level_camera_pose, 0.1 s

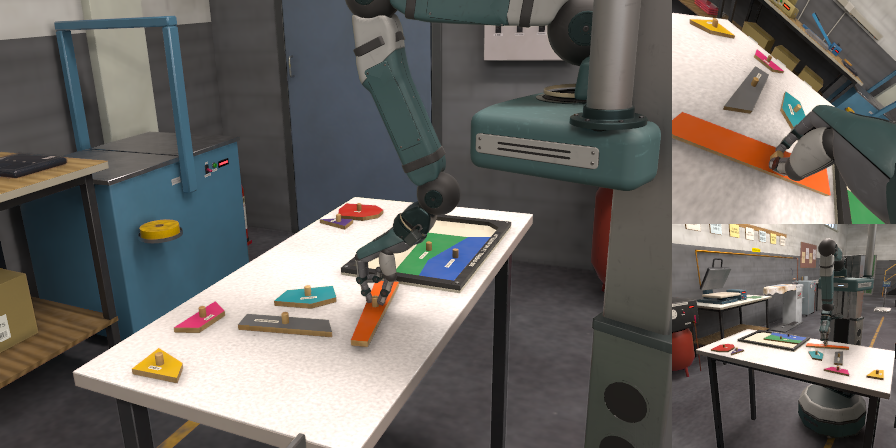R 46 534 1146, -5 99 -9, -86 0 51, 2, tips 15 34 124, 16 57 125, 6 44 68. Base. Camera 1369, -2 32 95, 100 5 0
R511633537495599491414500551002t500500500i500500500m500500500 B500500500

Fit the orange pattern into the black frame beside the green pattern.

R512627537495599490415501552000t501509498i501490497m500500497
